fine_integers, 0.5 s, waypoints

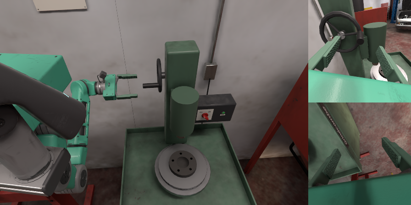R 403 14 181, 0 0 -100, 0 -100 0, 104. L 195 554 511, 99 17 0, 16 -90 -40, 90. Base. Camera 383 -106 1034, -11 72 -68, 99 12 -3
40319,1411,18120,31414,21,38,10400,19538,55352,51062,-19531,2364,-18925,9010,0,0,0

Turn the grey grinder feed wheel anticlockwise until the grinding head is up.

40315,1417,18162,31409,22,44,10400,17486,55022,51007,-19568,2398,-18949,9001,-3,11,0
